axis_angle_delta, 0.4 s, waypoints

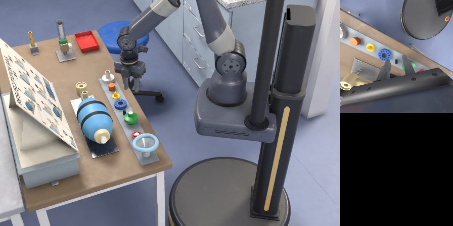R 432 46 112, 0 0 -100, -98 21 0, 34. Base. Camera 36 1440 1214, 13 -75 -65, -99 -17 -1

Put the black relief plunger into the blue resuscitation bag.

position: 2.7 4.3 -5.3; rotation: 0.01 -0.01 1.00 24.3
base: 0.0 0.0 0.0
